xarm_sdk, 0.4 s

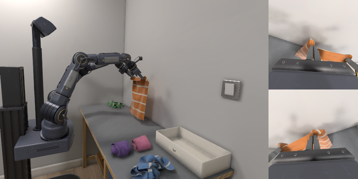R 691 -88 1150, 75 16 -64, -11 -92 -36, 3. L 690 103 1149, 75 -16 -65, 11 -93 36, 2. Base. Camera 87 -1167 1231, 44 89 -14, 90 -44 4
right.set_servo_cartesian([691.0, -87.9, 1149.9, -150.3, -42.6, -27.9])
right.set_gripper_position(20)
left.set_servo_cartesian([690.4, 103.0, 1149.2, 150.8, -42.3, 27.6])
left.set_gripper_position(17)
base.move(0.0, 0.0, 0.0)

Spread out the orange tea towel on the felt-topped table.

right.set_servo_cartesian([738.0, -90.0, 1130.0, -148.2, -44.5, -29.2])
left.set_servo_cartesian([737.9, 105.2, 1130.1, 148.6, -45.4, 29.1])
left.set_gripper_position(16)
base.move(-0.1, -0.2, 0.0)
